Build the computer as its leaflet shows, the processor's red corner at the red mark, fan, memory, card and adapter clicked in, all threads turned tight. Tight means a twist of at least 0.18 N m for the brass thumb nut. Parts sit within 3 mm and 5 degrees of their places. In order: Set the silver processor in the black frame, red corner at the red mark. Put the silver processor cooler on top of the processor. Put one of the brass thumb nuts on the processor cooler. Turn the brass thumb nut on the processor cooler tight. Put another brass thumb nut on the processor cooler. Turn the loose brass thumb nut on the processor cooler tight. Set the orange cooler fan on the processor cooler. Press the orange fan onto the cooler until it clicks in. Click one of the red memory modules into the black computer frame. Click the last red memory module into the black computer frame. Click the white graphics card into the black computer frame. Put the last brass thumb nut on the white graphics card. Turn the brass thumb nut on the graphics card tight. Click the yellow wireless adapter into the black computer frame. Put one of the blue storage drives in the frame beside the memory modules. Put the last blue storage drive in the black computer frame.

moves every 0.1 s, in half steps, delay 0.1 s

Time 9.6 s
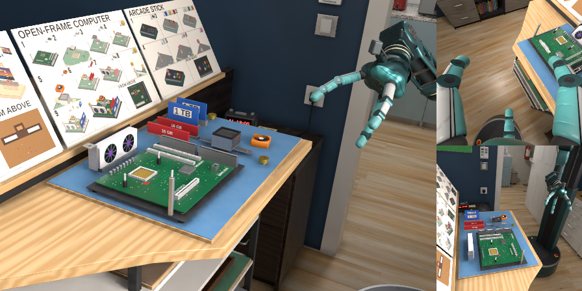C525 R575582477440569459475532591148t500416653i573542653m427542653e659580536

hold
B500500503
B500500509
B500500519
B500500530
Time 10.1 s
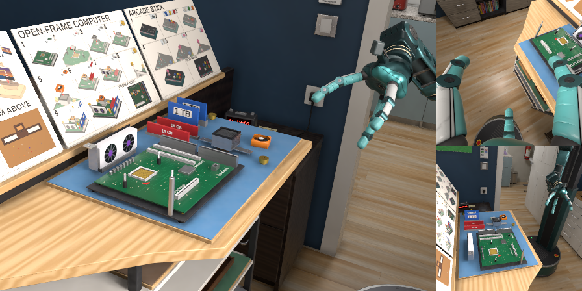C525 R577582475442569458472532591148t500416653i573542653m427542653e659580535

R501500498 B500500540
B500500548
R501500498 B500500555
B500500562
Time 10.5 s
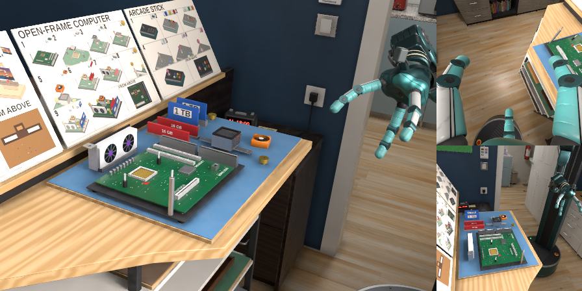C525 R585582462447569451462532587148t500416653i573542653m427542653e660580533

B500500568
R501500498 B500500573
B500500577
B500500581
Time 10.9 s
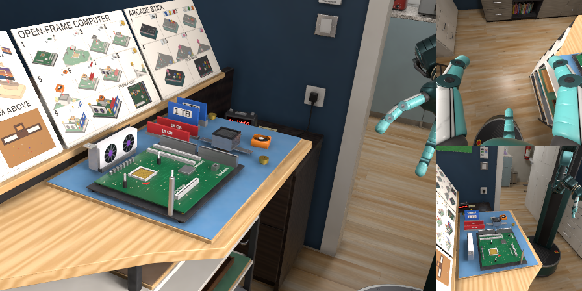C525 R603582443458569441445532577148t500416653i573542653m427542653e661580528

B500500583
B500500583
B500500583
B500500581
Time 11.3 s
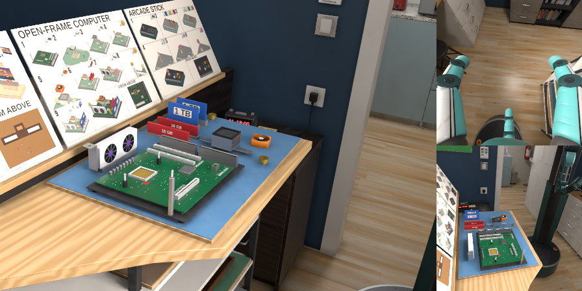C525 R628582425473569433428532562148t500416653i573542653m427542653e665580522

B500500578
B500500573
B500500568
B500500562
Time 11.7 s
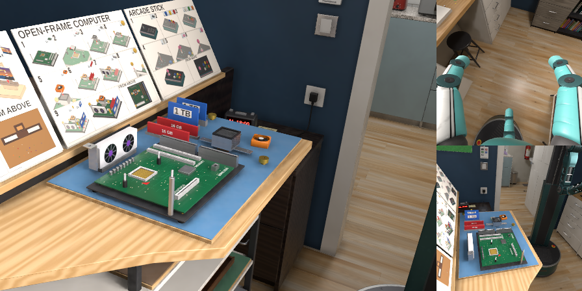C525 R655582415489569429416532544148t500416653i573542653m427542653e669580517

B500500555
R499500502 B500500546
B500500537
B500500529
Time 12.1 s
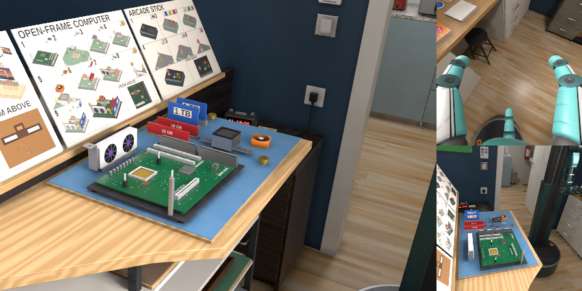C525 R676582412501569428410532530148t500416653i573542653m427542653e674580514

B500500520
R497500501 B500500509
B502500499
B507500488
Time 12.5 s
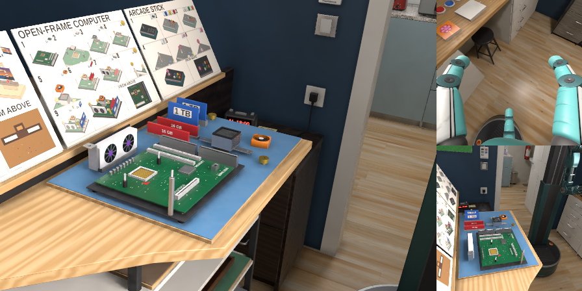C525 R681582411503569428409532526148t500416653i573542653m427542653e674580514

R498500499 B515500478
R496500495 B522499467
R494502494 B528499458
B534498450
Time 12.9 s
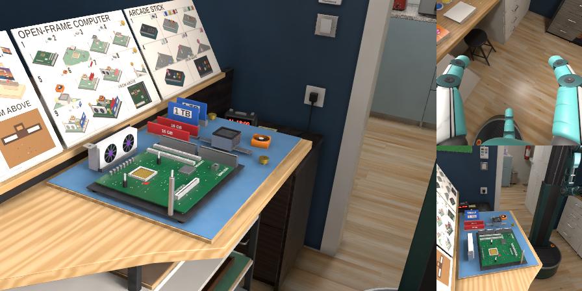C525 R668581407498569428411532533148t500416653i573542653m427542653e670580510

R496502500 B539498442
B544497435
B548497430
B551496425
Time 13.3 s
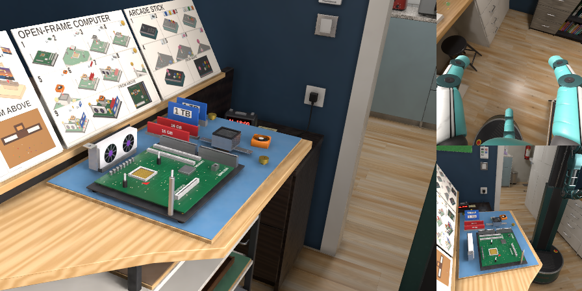C525 R628581398483569430420532550148t500416653i573542653m427542653e651580498

B553496421
B555496420
B556496420
B555496418
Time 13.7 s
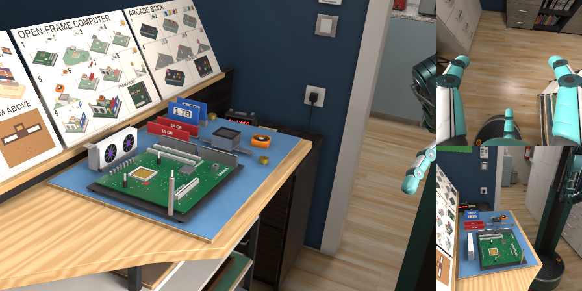C525 R588582397470569435432532566148t500416653i573542653m427542653e633580491

B554496420
R499498502 B552496424
B549496429
B544497435
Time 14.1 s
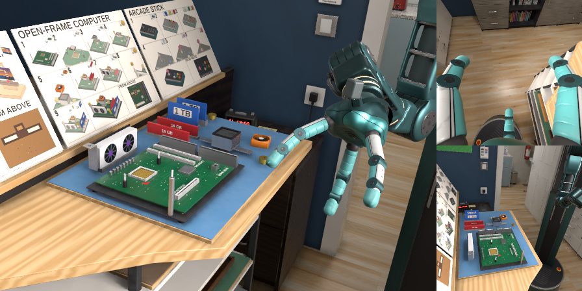C525 R538582408454569445451532581148t500416653i573542653m427542653e603580487

B539497443
B534498450
B529498459
R504500500 B523498468
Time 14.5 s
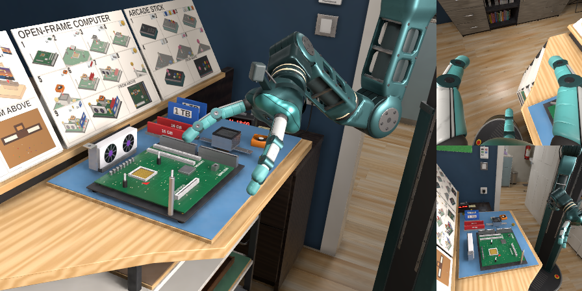C525 R510582421446569452465532588148t500416653i573542653m427542653e587580489

B516499478
R504498497 B508499489
hold
hold
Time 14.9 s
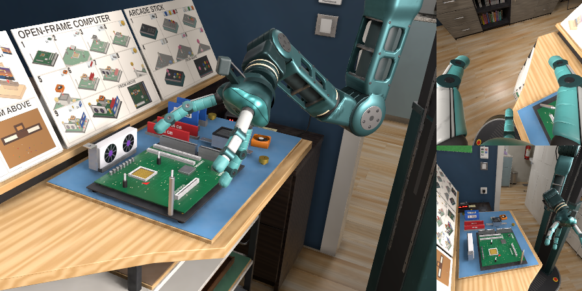C525 R503582425444569455468532589148t500416653i573542653m427542653e583580489

R504498500
hold
R497502501
hold
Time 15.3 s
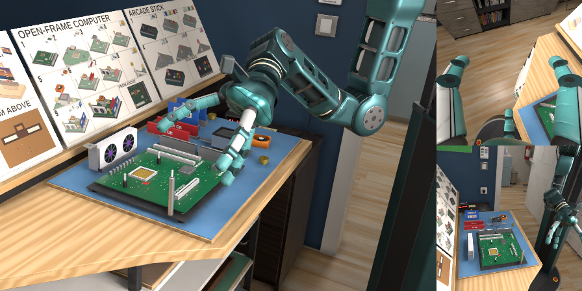C525 R504581425443569455468532589148t500416653i573542653m427542653e583580489

hold
hold
R502492505504498502500t500502500i498499500m502499500 B500500500
R500484512509496505500t500508500i493496500m507496500
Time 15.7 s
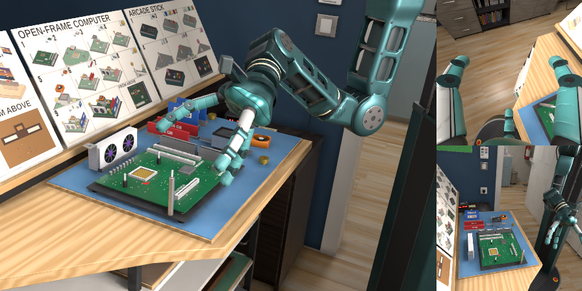C525 R504582425444569455468532589148t500416653i573542653m427542653e583580490

R499482522514494508500t500512500i490494500m510494500
R501488532518490510500t500511500i490494500m510494500
R501492544522486514500t500508500i491495500m509495500
R500496550527486517500t500505500i491495500m509495500
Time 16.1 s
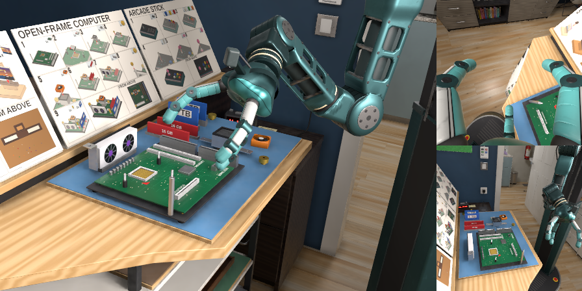C525 R504579431442570459461520590126t500428653i562536653m438536653e581580489

R501502553529486518500t500505500i491495500m509495500
R499508552531486519500t500506500i491495500m509495500
R497512551531486519500t500507500i491495500m509495500
R496514553531486519500t500508500i490494500m510494500
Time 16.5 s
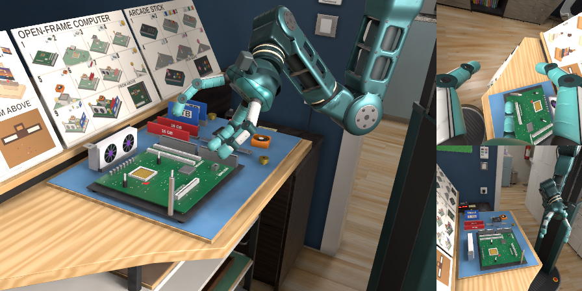C525 R503580444435569468449491586103t500437653i550529653m450529653e581580490

R496516553529486518500t500508500i492495500m508495500
R496518553529488518500t500508500i496498500m504498500
R496520553530488521500t500508500i497499500m503499500
R496522553531486519500t500503500i499500500m501500500
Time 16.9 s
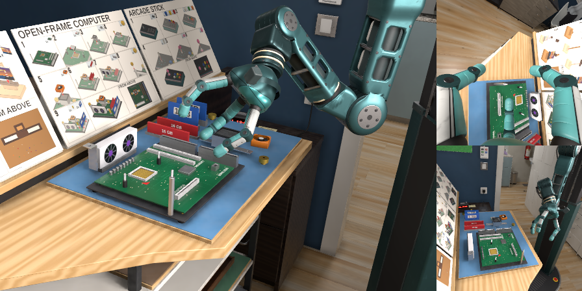C525 R502583454429565475444469577086t500445653i543525653m457525653e584580491

R496522553531486519500t500506499i486492497m514492497
R496522553531486519500t500501500i499500500m501500500
R498522554532486517500t500506499i494497499m506497499
R498522554531486515500t500501500i506504501m494504501
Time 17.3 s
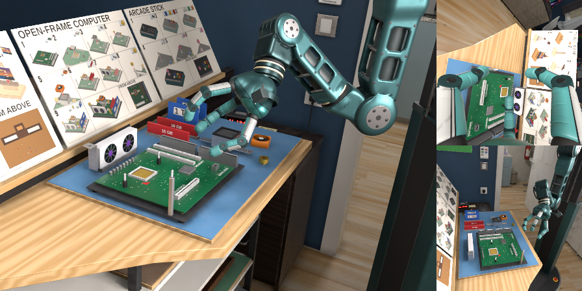C525 R501588467421559481443443559074t500451652i538522652m462522652e591581493

R498520554532484513500t500501500
R498520554532482513500
R498518554533482511500
R499518556534484509500
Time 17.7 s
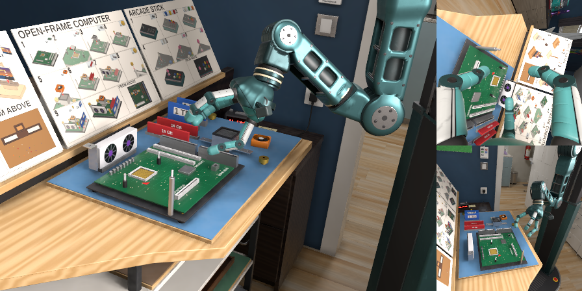C525 R501592478418555484443426536079t500452652i541524653m459524653e595581493

R500518557532482508500
R501518556531482506500
R503516557532482504500
R505516557533480502500
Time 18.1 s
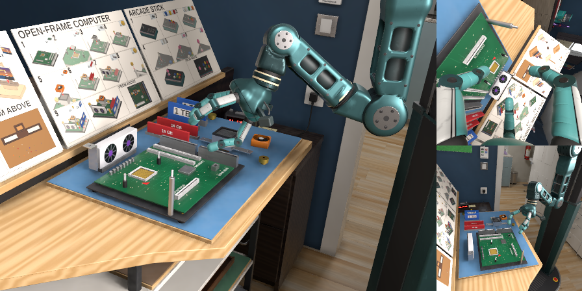C525 R501596491418555485443418510079t500452652i542524653m458524653e596581492

R505514557532480499500
R508514557533480498500
R509512555531480497500
R510512556531480494500
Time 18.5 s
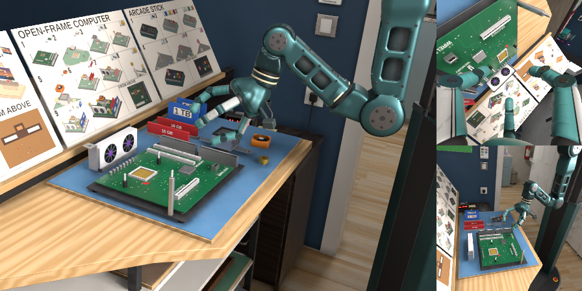C525 R503598501420559486443419485079t500452652i542524653m458524653e595581492

R512510557532480492500
R513508555531478490500
R513506555529478489500
R515506556528478486500
